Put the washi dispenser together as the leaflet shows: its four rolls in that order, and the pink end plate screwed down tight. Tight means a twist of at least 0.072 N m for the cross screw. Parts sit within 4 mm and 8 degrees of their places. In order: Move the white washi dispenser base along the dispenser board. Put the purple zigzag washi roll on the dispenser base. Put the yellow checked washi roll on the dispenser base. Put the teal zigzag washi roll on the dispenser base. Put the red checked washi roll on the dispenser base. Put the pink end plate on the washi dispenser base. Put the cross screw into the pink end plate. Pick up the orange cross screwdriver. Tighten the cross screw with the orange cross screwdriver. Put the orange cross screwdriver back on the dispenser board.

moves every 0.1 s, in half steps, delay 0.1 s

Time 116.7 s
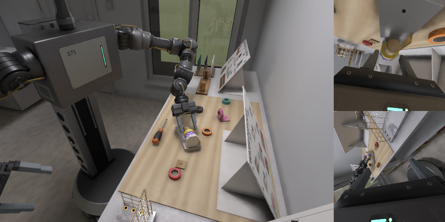C536 R412614317571563532452576457110e308585319 L522637405518562424598498522057e528578518

L543440578548534471500
L562460599560540465509
L577476613563540465500
L583486620560540465500e495426515
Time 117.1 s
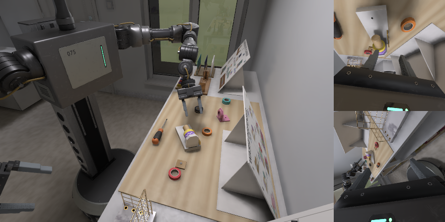C536 R412614317571563532452576457110e307585319 L532627423517582445596474492062e530558521

L588496623557536468500e492440521
L589502621553534471500e492456516
L590508619551534470500e493472514
L590514619550534472500e494484517
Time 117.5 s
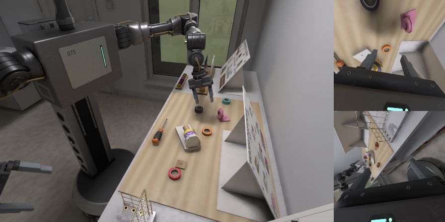C536 R412614317571563532452576457110e308585319 L549627446525592471584464459066e528549525

L591520620551534470500e495490515
L592522619551534470500e495496513
L591526616554536469500e497504510
L592532614557538466500e499512506
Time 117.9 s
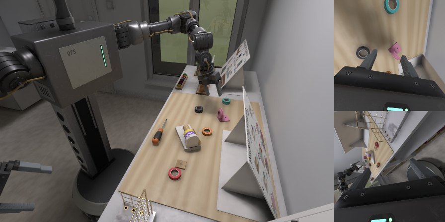C536 R412614317571563532452576457110e308585319 L566631469539592494564468430066e527548528

L591542609562540462500e504522497
L584546596562542462500e507526490
L567550572558540465500e510538485
L547548549548532471500e506548488
